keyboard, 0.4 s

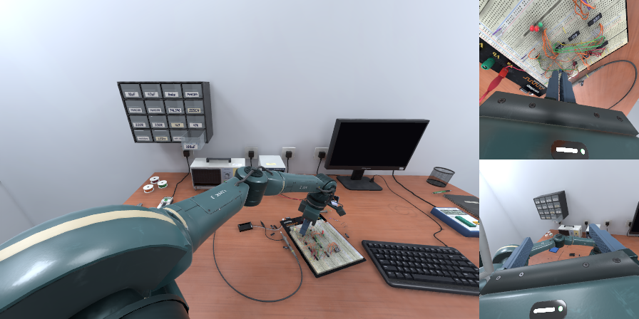R 252 -30 62, -49 7 87, 87 1 49, 110. L 248 517 444, -20 98 -8, -53 -18 -83, 5. Camera 561, 0 43 90, 100 0 0

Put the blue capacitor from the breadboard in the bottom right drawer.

L> d3 r16 w2 z2
